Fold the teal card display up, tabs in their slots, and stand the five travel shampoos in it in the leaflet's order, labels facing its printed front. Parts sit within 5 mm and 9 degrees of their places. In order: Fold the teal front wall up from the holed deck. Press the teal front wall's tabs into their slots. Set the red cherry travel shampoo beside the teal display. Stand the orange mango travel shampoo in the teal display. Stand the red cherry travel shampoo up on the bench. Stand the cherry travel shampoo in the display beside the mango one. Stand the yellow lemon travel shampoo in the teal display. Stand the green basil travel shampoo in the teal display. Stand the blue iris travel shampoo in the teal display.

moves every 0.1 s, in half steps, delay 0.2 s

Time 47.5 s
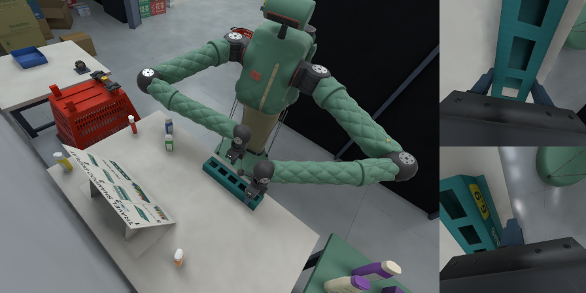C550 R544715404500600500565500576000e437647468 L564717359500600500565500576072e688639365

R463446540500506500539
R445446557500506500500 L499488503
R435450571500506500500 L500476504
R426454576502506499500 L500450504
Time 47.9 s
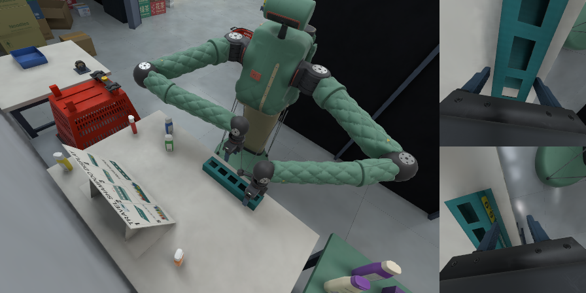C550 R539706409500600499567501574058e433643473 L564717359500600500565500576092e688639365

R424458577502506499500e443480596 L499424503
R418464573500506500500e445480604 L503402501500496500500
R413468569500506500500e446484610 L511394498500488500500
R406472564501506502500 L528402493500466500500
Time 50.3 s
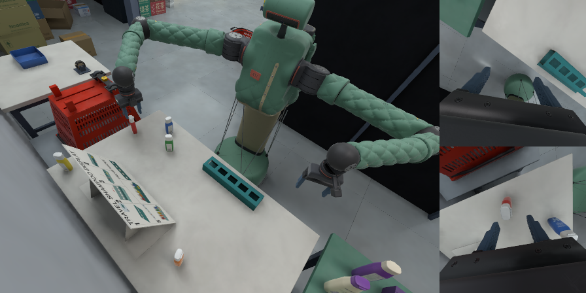C550 R412690450501600500575500566058e405635576 L610670346500600500405500531092e729628389

R495498503
hold
hold
hold
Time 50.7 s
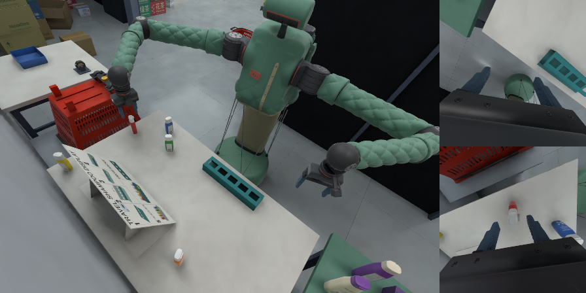C550 R409691450500600500575500566058e405635578 L610670346500600500405500531092e729628389

hold
hold
R502498499 L503498501
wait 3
R502498503500504500489
R502502503500508500500
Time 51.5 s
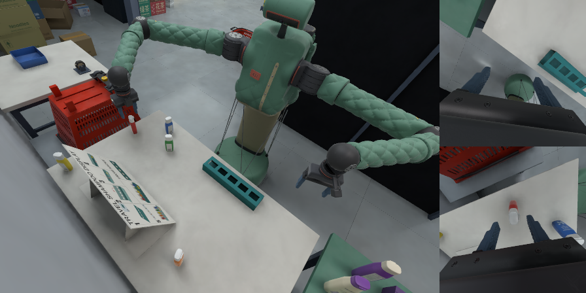C550 R409691450500600500575500566058e405635577 L610670346500600500405500531092e729628389

R502508503500514500500
R502516503500518500500
R501532502500518500500
R503548501500516500500
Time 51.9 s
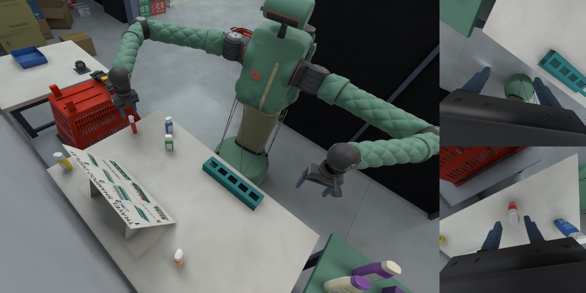C550 R409693450500600500580500560047e405635577 L610670346500600500405500531092e729628389

R503558501500510500500
R501556502
R501544502e497506488
R501526502e498502485
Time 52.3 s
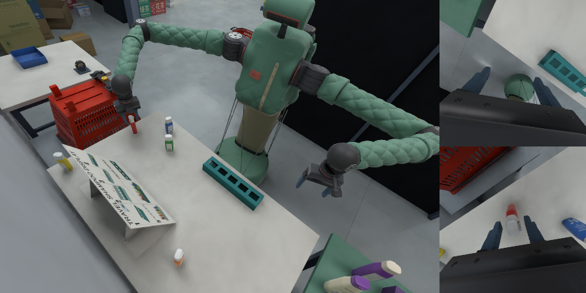C550 R409703450500600500585500552047e405638577 L610670346500600500405500531092e729628389

R501508502
hold
hold
R501498502
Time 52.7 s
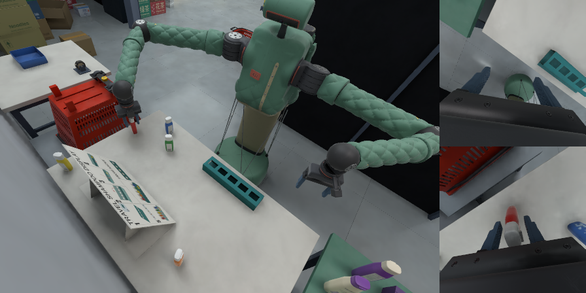C550 R409708450500600500585500552047e405639576 L610670346500600500405500531092e729628389

R501498502500500500494
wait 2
R501496502500500500494
hold
R501498502498500501494
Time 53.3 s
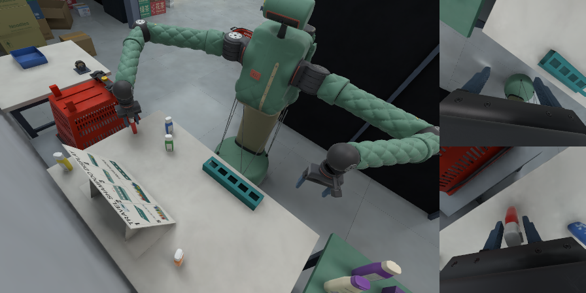C550 R409709450500600500585500552041e405639576 L610670346500600500405500531092e729628389

R501498502
R501498502500500500494
hold
R501496502500500500494
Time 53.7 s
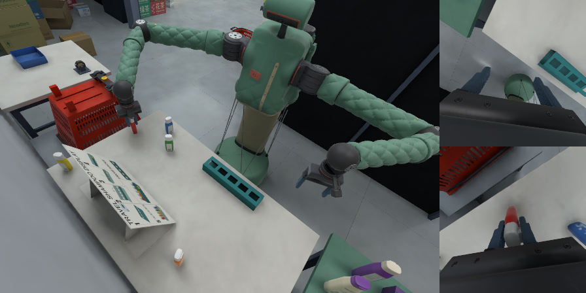C550 R409709451500600500585500552029e405639577 L610670346500600500405500531092e729628389

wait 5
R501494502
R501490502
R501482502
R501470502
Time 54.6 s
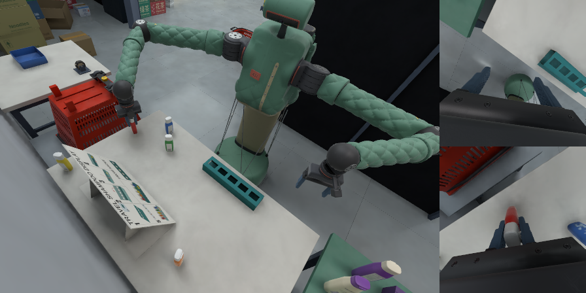C550 R409708451500600500585500552026e405639577 L610670346500600500405500531092e729628389

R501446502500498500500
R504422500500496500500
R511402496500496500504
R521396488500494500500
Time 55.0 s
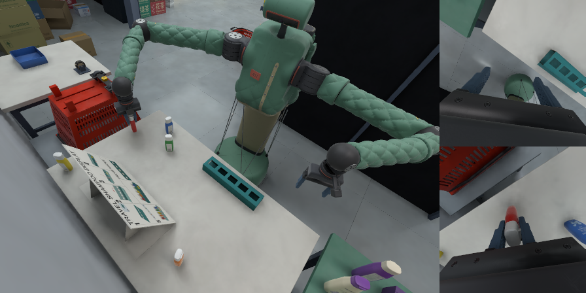C550 R409702451500600500585500553027e405638577 L610670346500600500405500531092e729628389

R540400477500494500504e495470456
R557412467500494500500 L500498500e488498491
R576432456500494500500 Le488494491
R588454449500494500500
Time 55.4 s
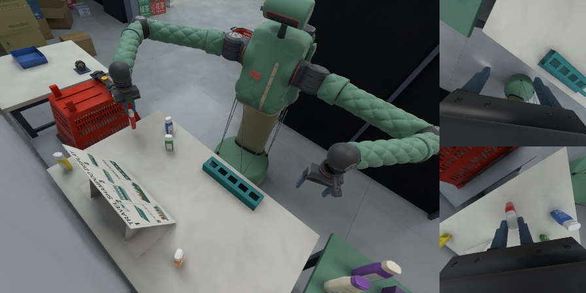C550 R413682448500600499583500556022e404633574 L610670346500600500405500531092e729628389

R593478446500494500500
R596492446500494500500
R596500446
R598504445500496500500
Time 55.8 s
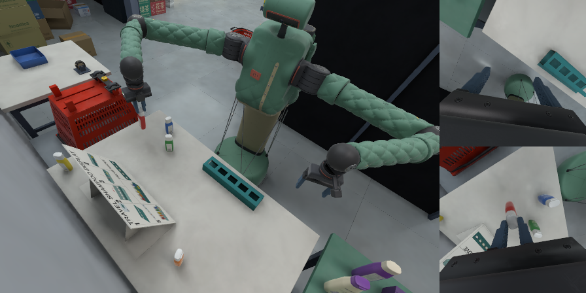C550 R431672437500600500580500559022e404628561 L610670346500600500405500531092e729627389

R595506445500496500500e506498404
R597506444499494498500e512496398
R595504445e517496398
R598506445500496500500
